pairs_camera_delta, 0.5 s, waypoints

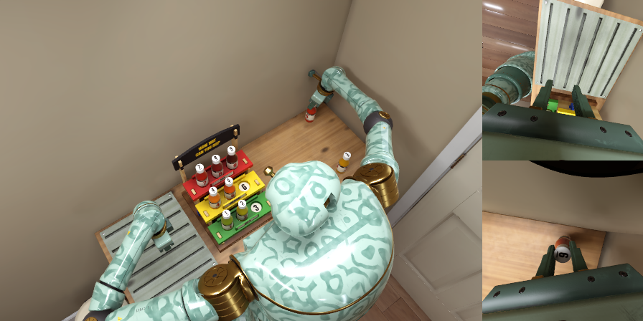R 306 -242 1629, -21 35 91, 55 -73 41, 27. L -247 259 1217, 2 50 87, -56 -71 42, 39. Base. Camera 2168, -1 -49 -87

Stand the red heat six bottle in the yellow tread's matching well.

R: position x=-18 y=+7 z=-40 rotation rx=-0.2 ry=-3.3 rz=-6.2 grip=-10 | L: position x=+0 y=+0 z=+0 | base forward=+0 left=+0 turn_left=+0.0
